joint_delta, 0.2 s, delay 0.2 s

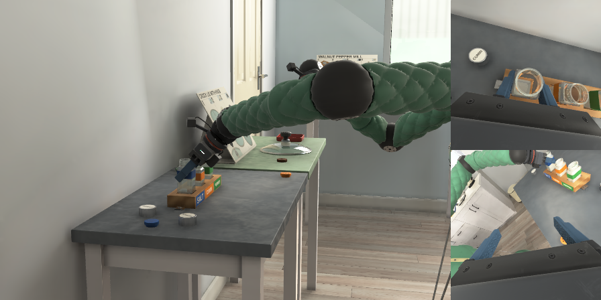R joints 49 39 -36 120 -76 73 -5, 650 -46 1006, -9 87 -49, 91 -13 -39, 110. L joints 95 63 -108 110 -135 57 73, 857 412 841, 68 12 -73, 17 -99 -1, 43. Torso joints 549. Camera 112 1831 1188, 39 -90 -17, -92 -40 -1

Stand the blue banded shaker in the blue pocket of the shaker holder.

L490499500498490496507490
